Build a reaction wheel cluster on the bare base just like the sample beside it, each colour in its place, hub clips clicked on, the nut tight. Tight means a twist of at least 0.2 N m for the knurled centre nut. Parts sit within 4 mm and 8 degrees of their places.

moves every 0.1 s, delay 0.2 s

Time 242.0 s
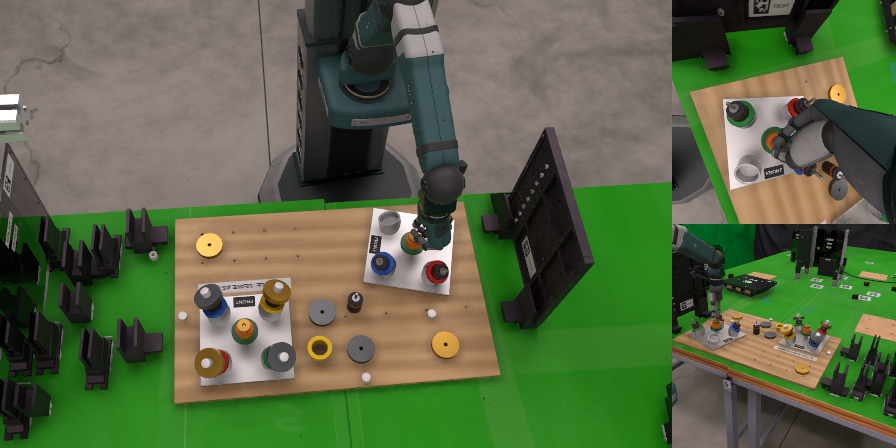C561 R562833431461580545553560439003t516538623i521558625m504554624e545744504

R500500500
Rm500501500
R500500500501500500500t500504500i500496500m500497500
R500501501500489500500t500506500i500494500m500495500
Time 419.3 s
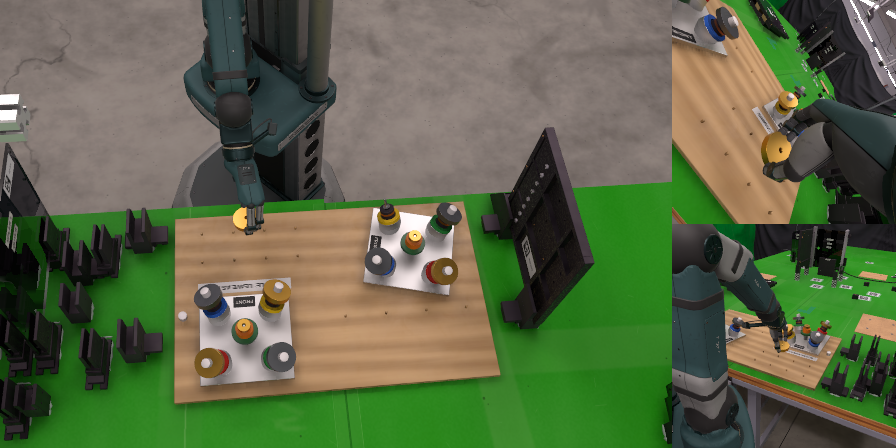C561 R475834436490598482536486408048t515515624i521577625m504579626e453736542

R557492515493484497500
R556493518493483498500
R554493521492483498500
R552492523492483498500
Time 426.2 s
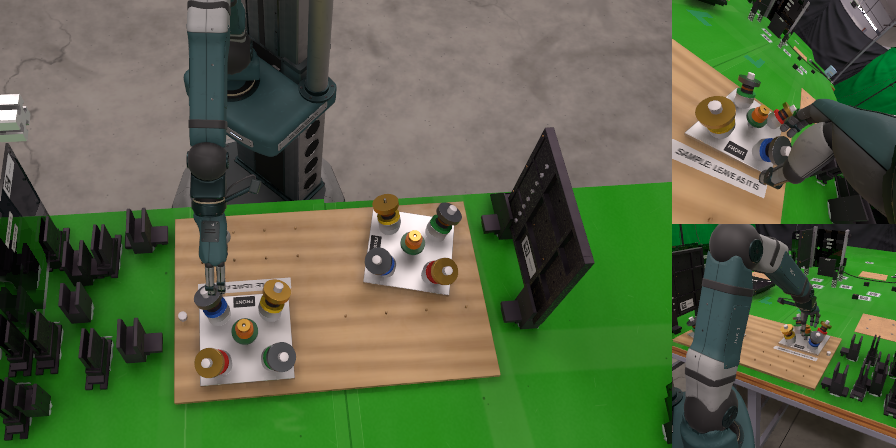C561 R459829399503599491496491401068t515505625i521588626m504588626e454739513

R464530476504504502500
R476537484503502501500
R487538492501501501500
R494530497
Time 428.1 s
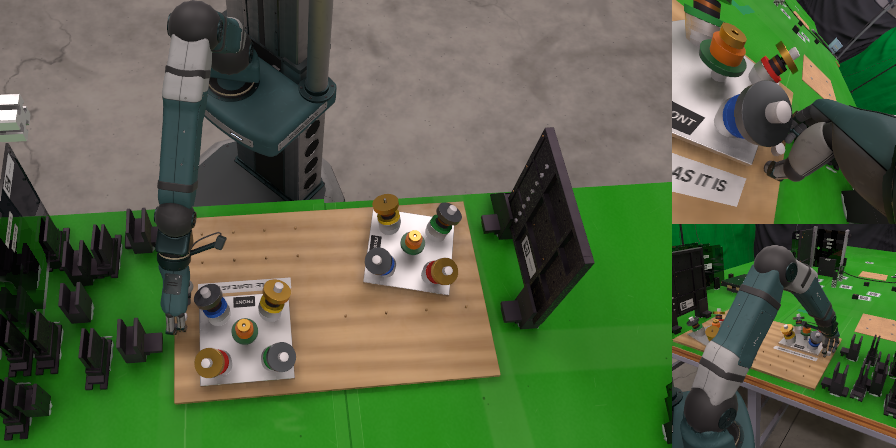C561 R441856387500600499489499401041t515518624i521573625m505575625e448752488

Rt500503499i500496499m500498499
Rt500504500i500496500m500495500
hold
Rt500503501i500497501
Rt500503500i500496500m500495500
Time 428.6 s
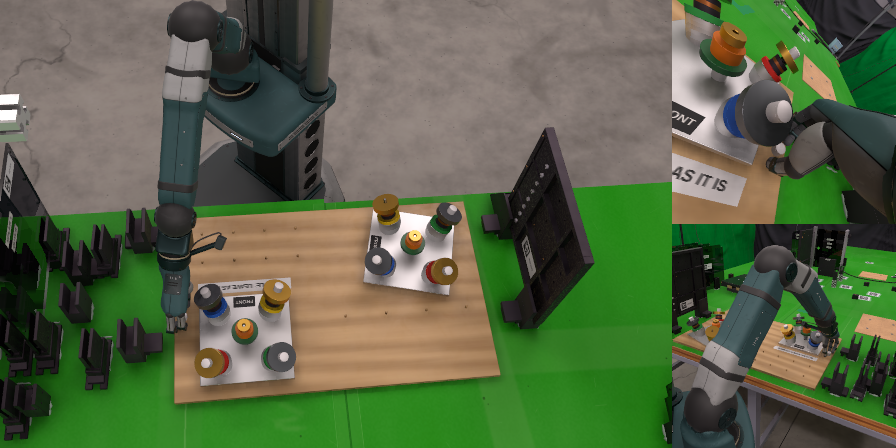C561 R441856387500600499489499401031t515523624i521569625m505570625e448752488

Rt500504500i500495500m500495500
Rt500505500i500495500m500495500
Ri500495500m500495500
Rt500504500i500495500m500495500
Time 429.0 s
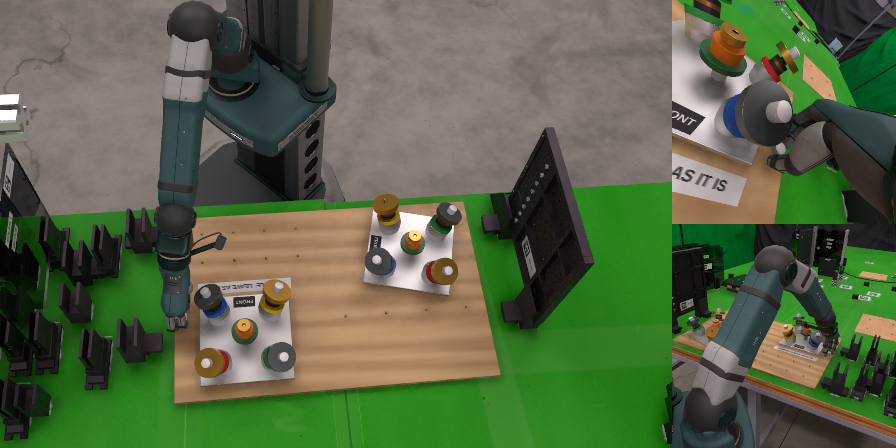C561 R441856387500600499489499401020t515528624i521564625m505562625e448752488

Rt500505500i500495500m500495500
Rt499500500i500495500m499500500
Rt500505499i500498499m500499499
Rt500509497i499496498m500498498
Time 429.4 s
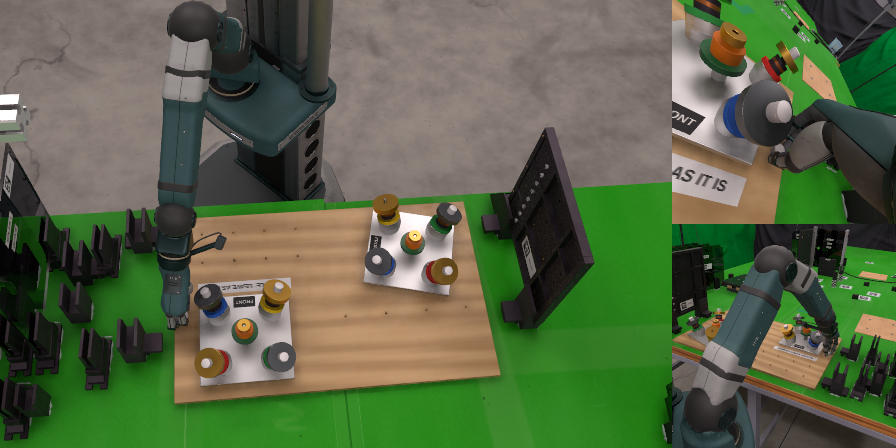C561 R441856387500600499489499401012t515531625i521559626m505558626e448752488

Rt501510497m500497498
Rt501507498i499497499m500497499
R500495500
R500489500
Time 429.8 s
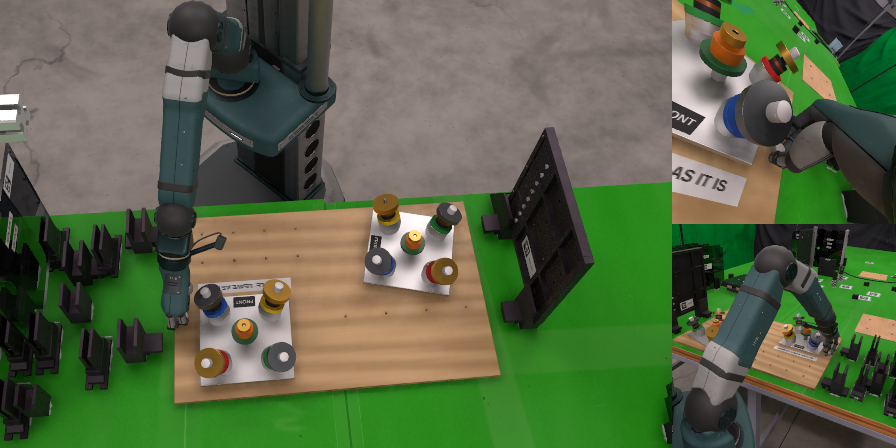C561 R441856387500600499489499401010t515533624i521558625m504558625e448752488

R500480500
R500476500
R500483500
R500494500
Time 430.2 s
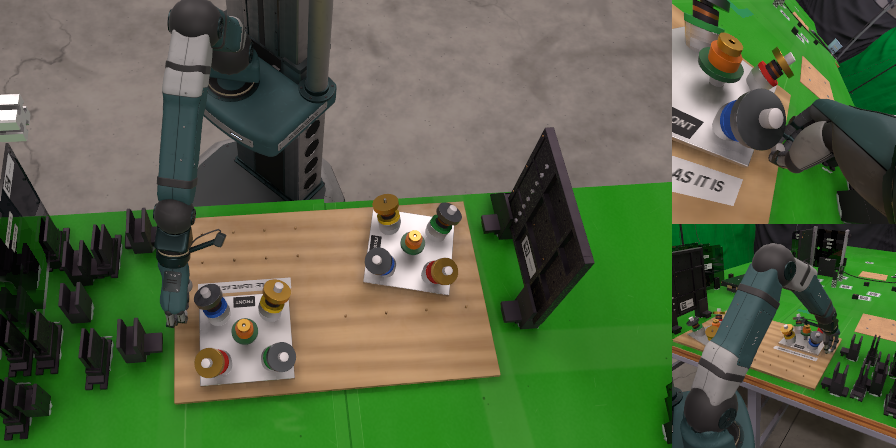C561 R441853387500600499489499401010t516533624i521558626m504558626e449750490

hold
hold
R500488501
R501475501
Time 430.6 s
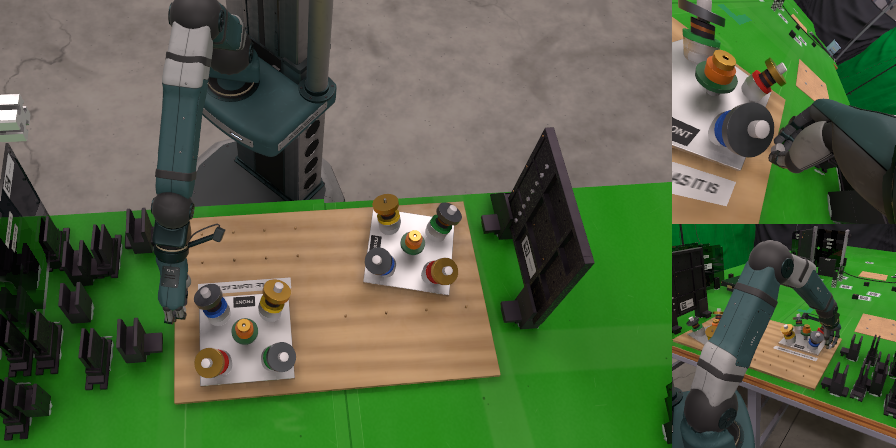C561 R441847387500600499489499401010t516533624i521558626m504558626e449749492

R505462505
R512457509499499499500
R523462517498498498500
R533473525497497497500
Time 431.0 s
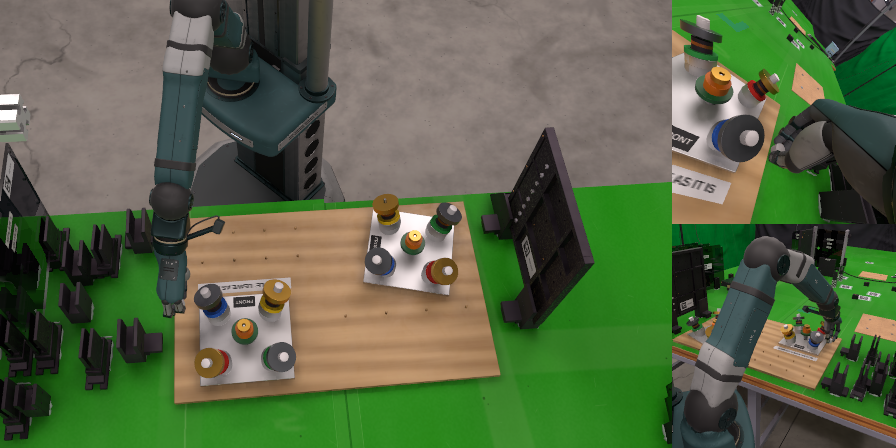C561 R442837388500600499489499401010t516533624i521558626m504558626e449746497

R540485530497496497500
R543494533496495497500t499507498i500495498
R544499533496494496500t499508498i500494498
R545500533496493496500
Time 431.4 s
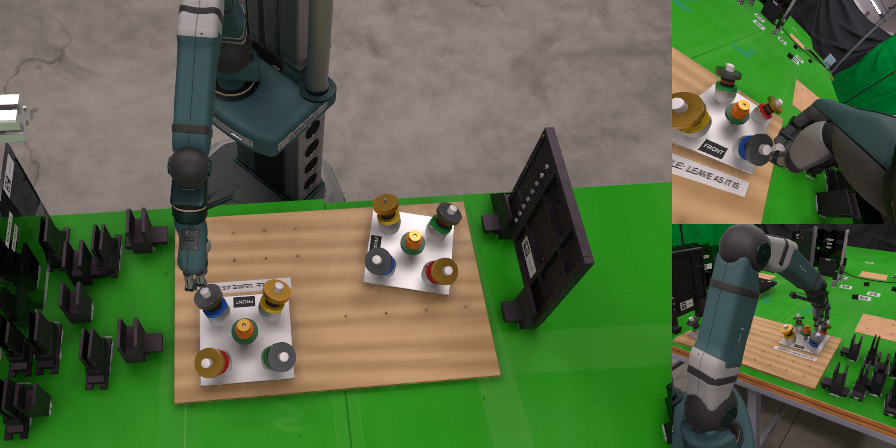C561 R455825397503600494493494400010t516533624i521558626m504558626e453740511

R546500533496492497500m500496498
R546499533496491497500t501508497
R546499533496490497500
R546500533495489497500
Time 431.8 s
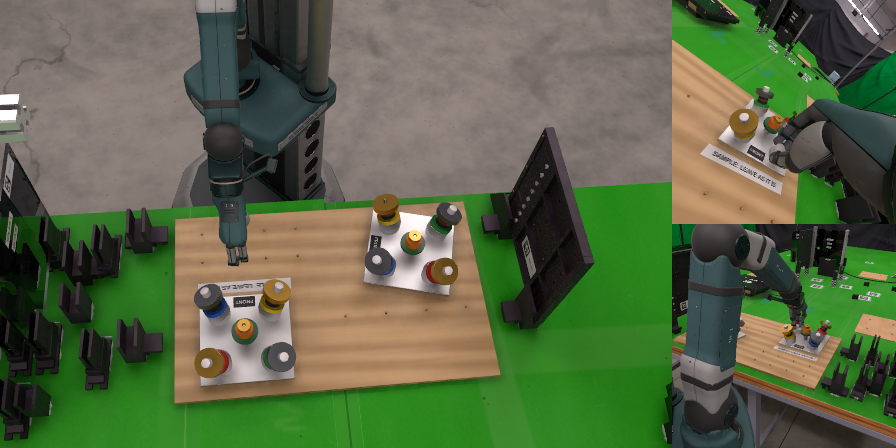C561 R474825410508599487503487401010t514533624i521557625m504558626e456737524

R547500534494488497500
R547500535494487498500
R547500534494485499500
R547500534494484499500
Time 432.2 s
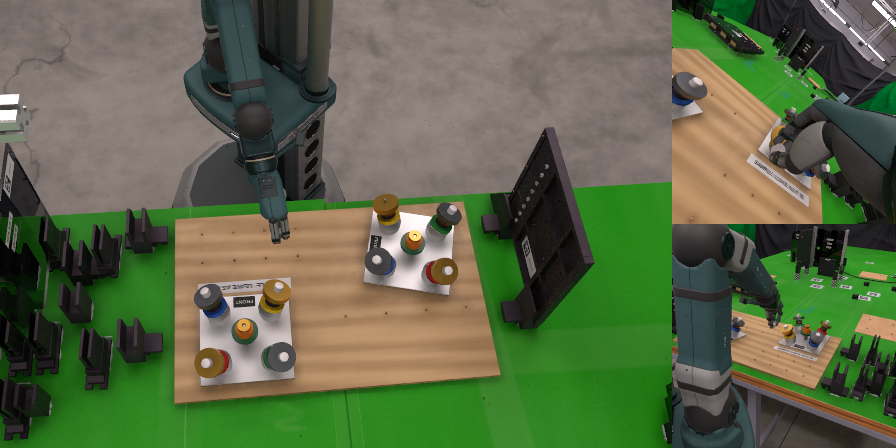C561 R490824422513597482515480403010t514533624i521557625m504558625e455736534

R547499534493484499500
R546499534493483500500
R546500534493483500500
R545500533493483501500
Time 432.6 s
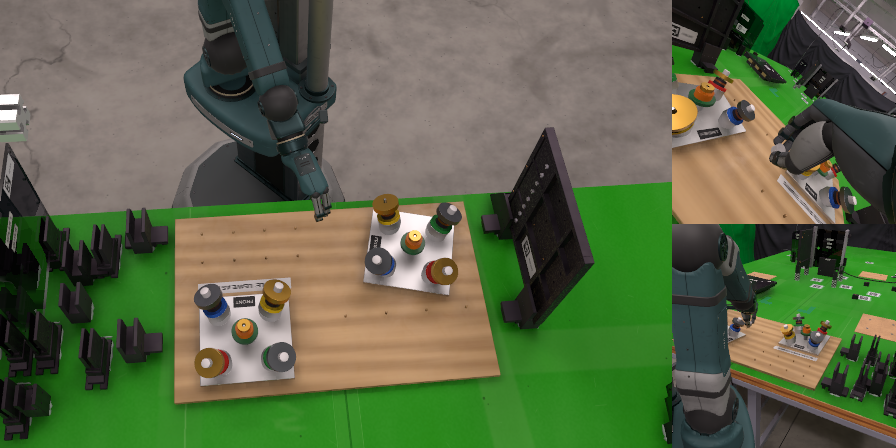C561 R512824437519595475538469413010t514533624i521557625m504558625e453735539

R543500532492483501500
R541501531493484501500
R536509523494487501500
R530517513496490501500
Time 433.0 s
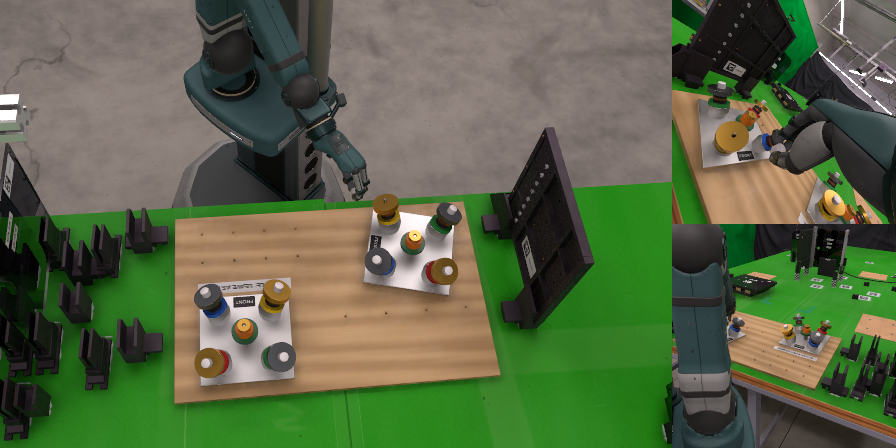C561 R530824449524592469559461429010t514533624i521557625m504558625e453735539

R521519504498495500500
R511516499
R504509499t502507499i499496499
Rt502505499i500497499m501497499
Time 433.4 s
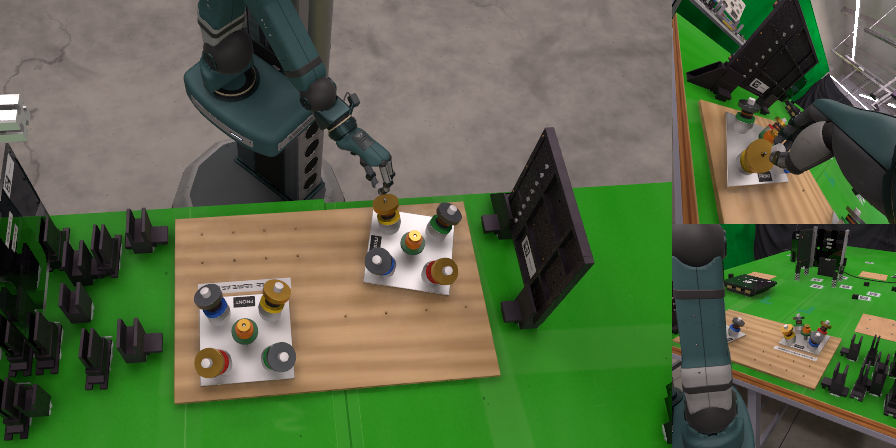C561 R543829454526591467569458441010t514533624i521557625m504558625e459736533

hold
Rt500506499m500498499
Rm500498499
hold
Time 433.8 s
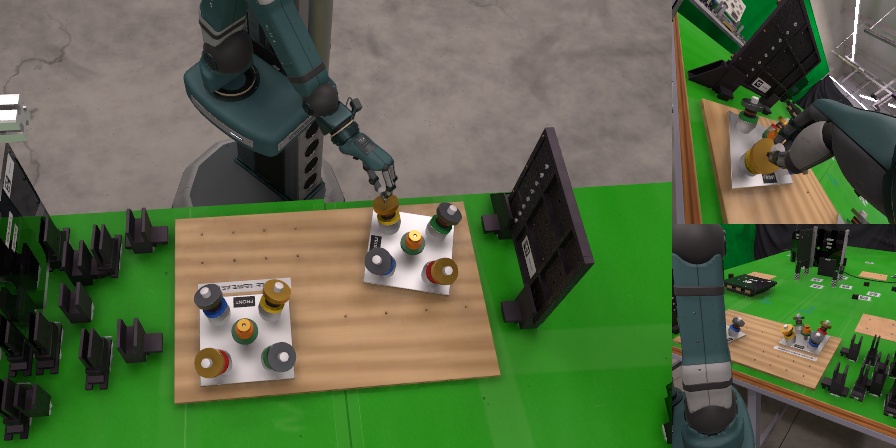C561 R544832454527590467569458441010t516532624i521558625m504557625e461736531

hold
R501500500499499501500
R501501500497498501500
R501501499496498501500
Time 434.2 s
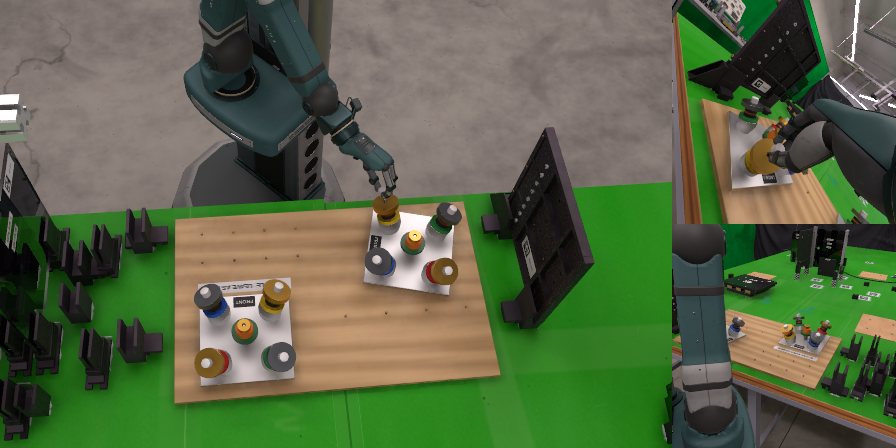C561 R544831454527590467569458441010t515532624i522558625m504558625e461736531

R500501499497498501500
R500502500497498501500
R501502500497498501500
R501501500498498501500
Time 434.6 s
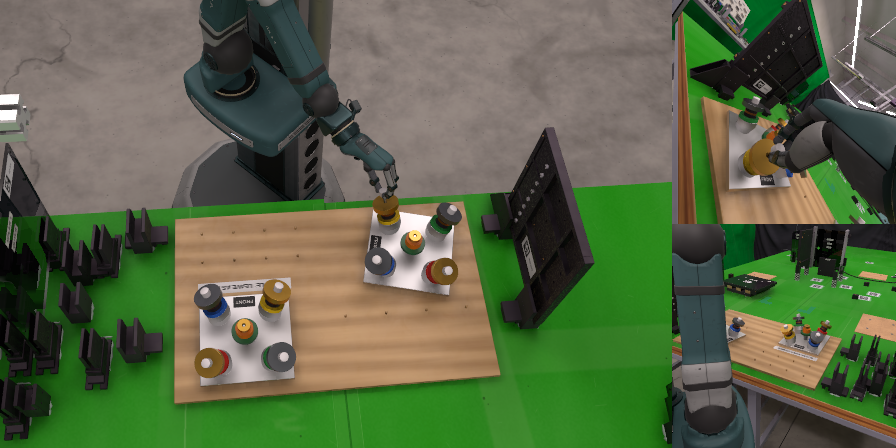C561 R544832453526589464571457445010t515532624i522558625m504558625e462736530

R500501499498499501500
R500502499
R501504499
R502504499
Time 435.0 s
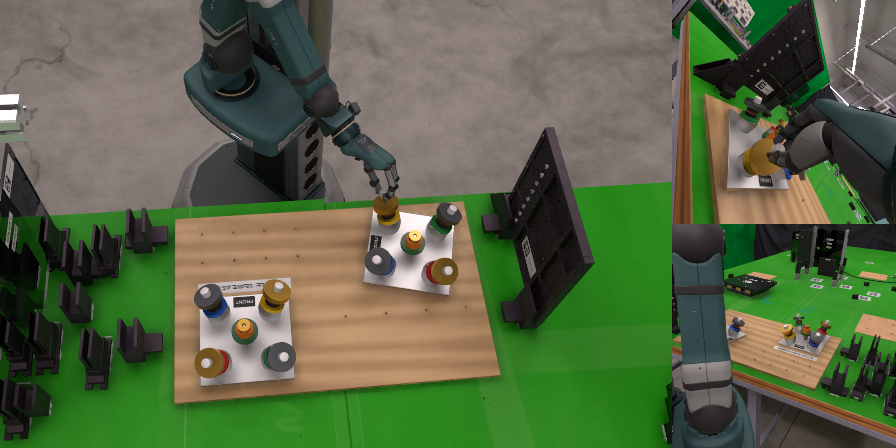C561 R544832453525588461573456448010t515532624i522558625m504558625e462736530

R501504498
R501505498
R501505498
R501503499
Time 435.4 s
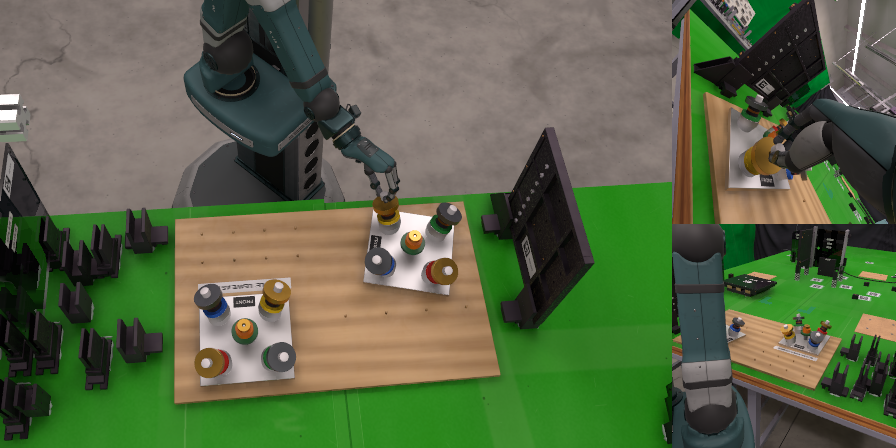C561 R545834452525588461573456448010t515532624i522558625m504558625e464737528

R501502499
hold
hold
hold
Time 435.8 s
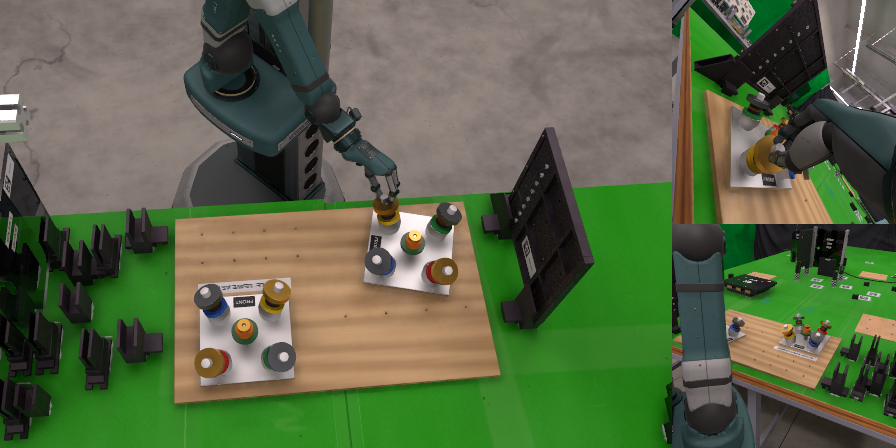C561 R545836452525588461573456448010t515532624i522558625m504558625e465737527

Rt500503499i500498499m500499499
Rt500501500i500499500m500499500
Rt500498500i500502500m500502500
Rt500496500i500505500m500505500
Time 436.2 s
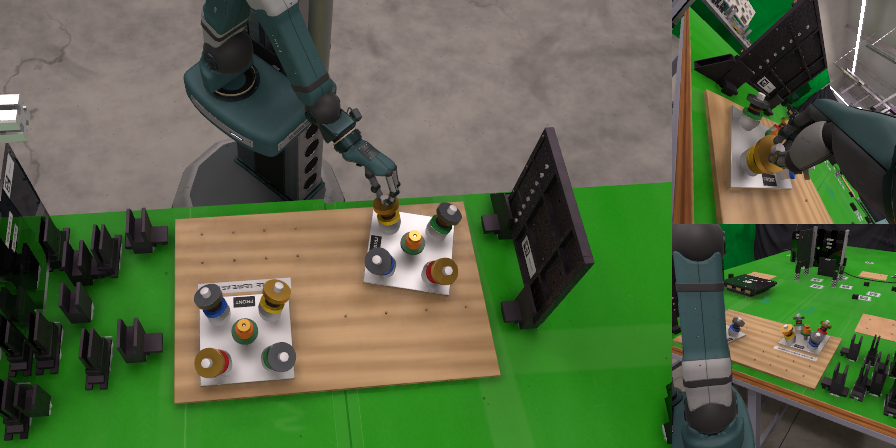C561 R545836452525588461573456448011t515532625i522558625m504558625e465737526

Rt500493500i500509500m500510500
Ri500508500
Rt500498500m500505500
hold
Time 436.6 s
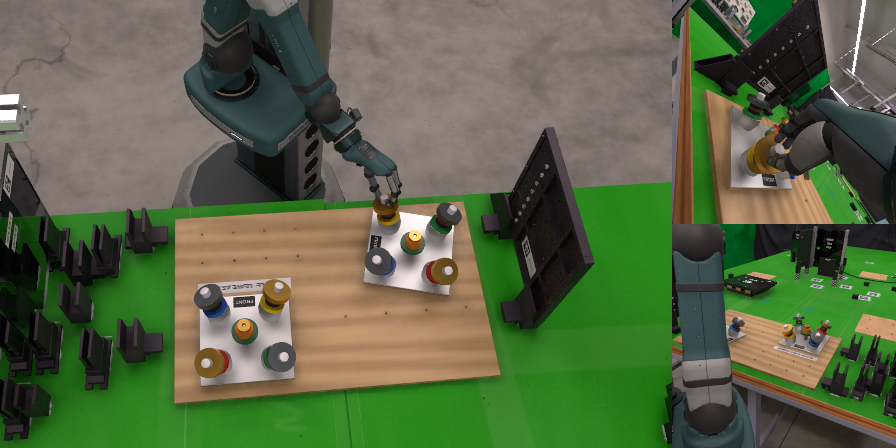C561 R545836452525588461573456448022t515527625i522564625m504565625e465737526

R499498501
R498493503
R497490504
R497491503
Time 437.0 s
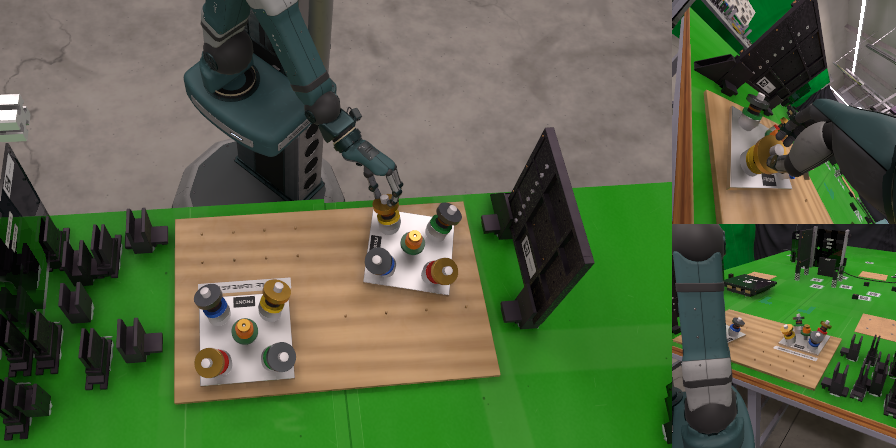C561 R545835452525588461573456448026t515526625i522567625m504568625e465737527

R498495502
hold
hold
hold
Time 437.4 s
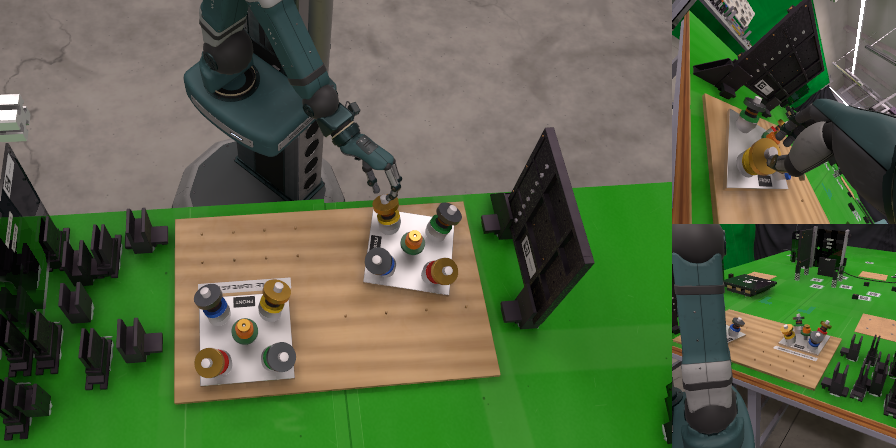C561 R544832453526588461573456448026t515526625i522567625m504568625e462736530

R499499500504502499500t500507500i499496500m500495500
R499498500508504499500
R499498500506503499500t500507500i500496500m500495500
Rt500506500i500495500m500495500
Rt500505500m500495500
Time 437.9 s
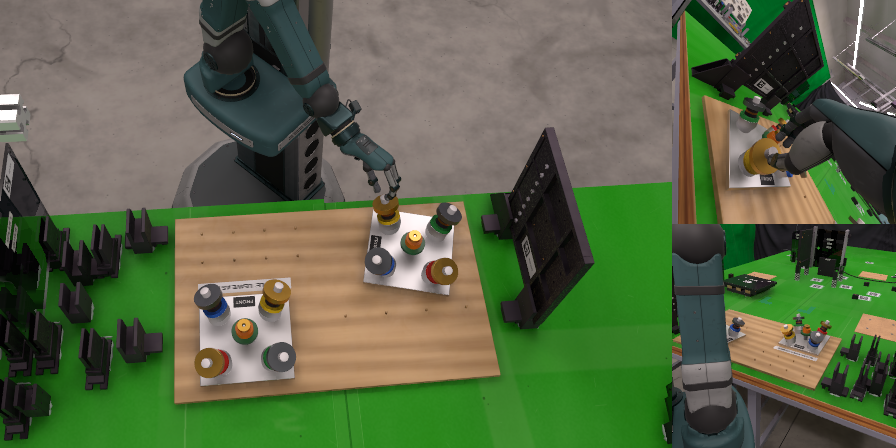C561 R544832453526590464572457445022t515529625i521566625m504565625e461736530

Rt500505500i500495500m500495500
Rt500505500i500495500m500495500
Rt500505500i500495500m500495500
R501502499t500505500i500495500m500495500
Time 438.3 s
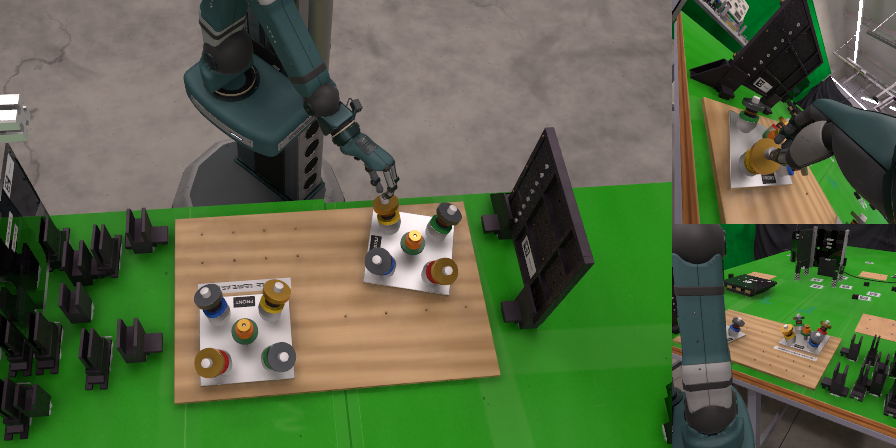C561 R544832453526591466570459442009t515536625i521560625m504559625e461736531

R501504498i500495500m500495500
R502505498i500496500m500498500
R502505498t500505498i500497499m500498499
R502507498t501509497i500495498m500498499
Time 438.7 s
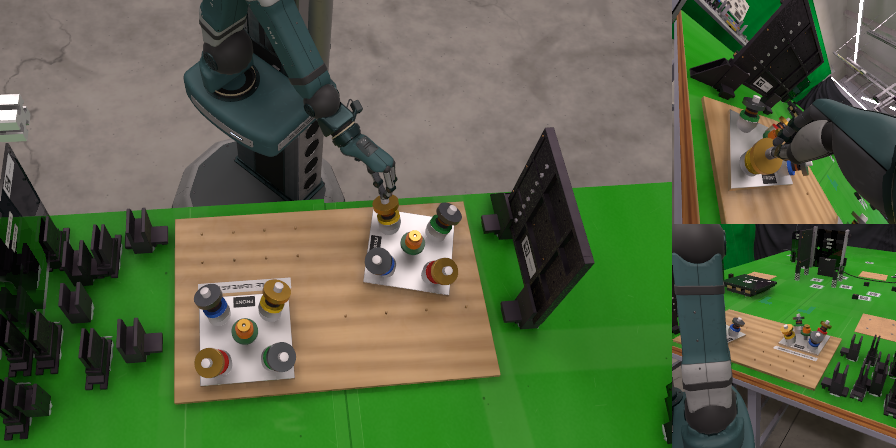C561 R544833453526591466570459442000t515542625i521554626m504553626e462736530

R503511497
R504514495
R505516494
R505517494
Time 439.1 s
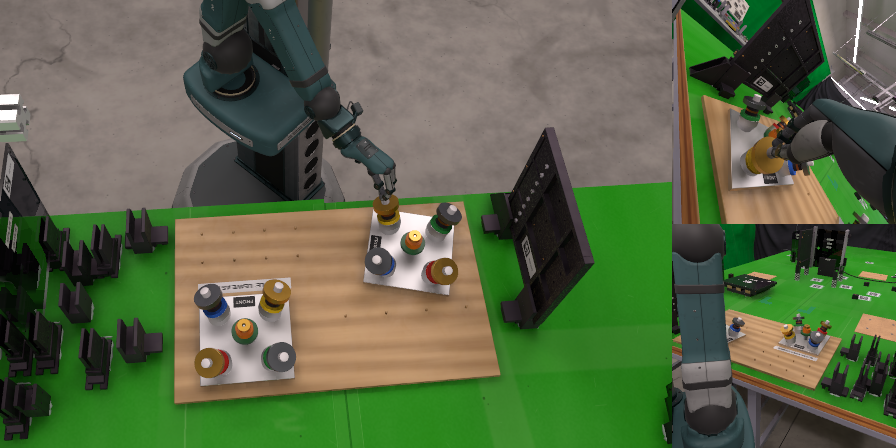C561 R545833453526590466570458442000t515542625i522552625m504550624e463736528

R505516494
R503511496
R502505498
R501503499
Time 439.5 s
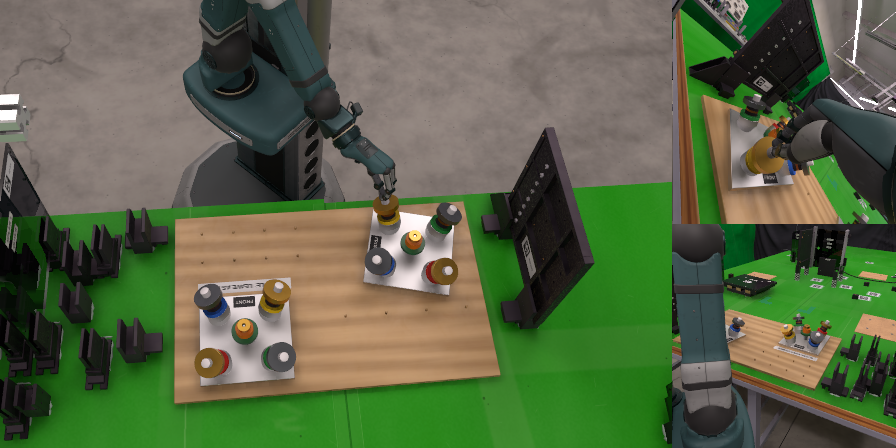C561 R545834453526590466570458442000t515542625i522552625m504550624e464736528

R500501500
R500499500
R500498501
R500496502
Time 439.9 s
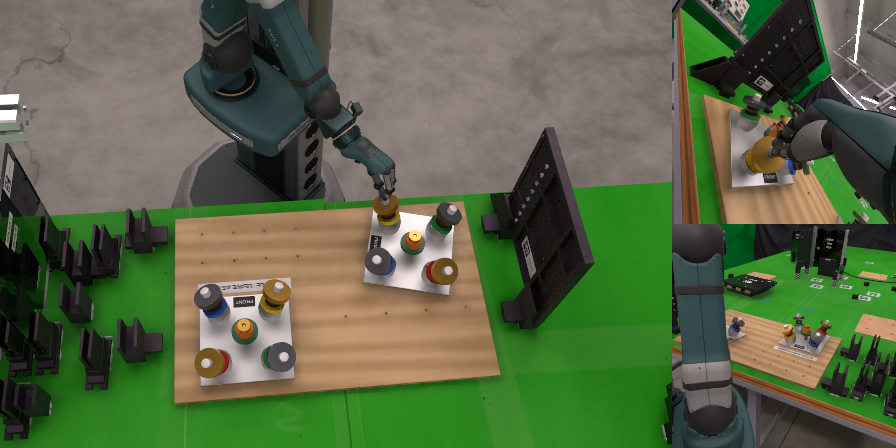C561 R544833453525591466570459442000t515543625i522552625m504550624e463736529

R499495502i499496498
R498494502t501508497i499495498
R498494503t501509497m500498499
R498495502t501510496i499494498
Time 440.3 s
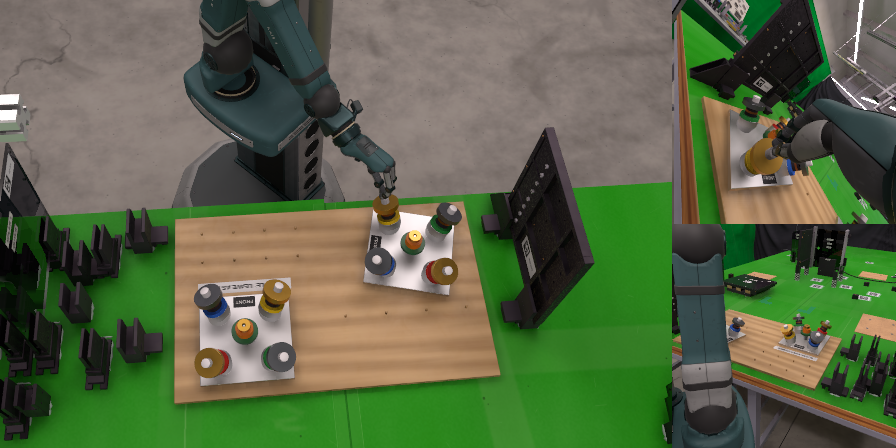C561 R544832453526591466570459442000t515544624i522553625m504551625e462736530

Rt501511496i499493497
R500500500t502512496i499492497m501497499
Rt501504499i500497499m501500500
Rt501502499i500498499
